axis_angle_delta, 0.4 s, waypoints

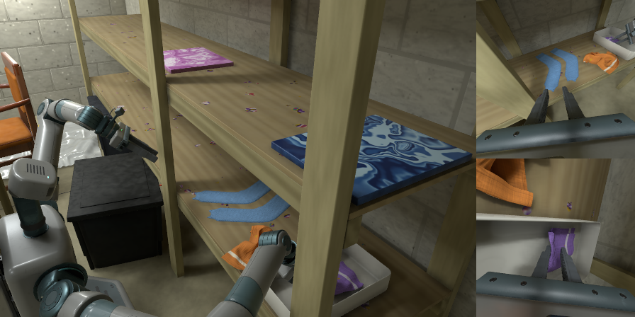R 741 -501 33, 68 -11 -72, 72 -11 69, 25. L 490 155 232, 70 -31 -65, -40 -92 0, 36. Base. Camera 66 -1037 878, 49 73 -47, 83 -56 0

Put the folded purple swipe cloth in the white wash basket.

right position: -2.9 0.2 4.3; rotation: 0.14 0.99 0.00 2.0
left position: 0.0 0.0 0.0
base: 0.0 0.0 0.0
